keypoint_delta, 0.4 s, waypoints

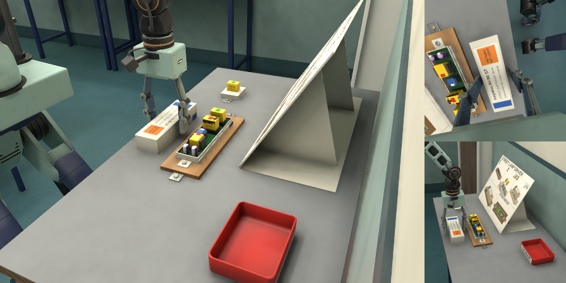R -118 426 752, 0 100 0, -90 0 43, 74. Camera 1258, -2 54 84, 100 3 0

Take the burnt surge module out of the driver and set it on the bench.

R500491500504499499495500501
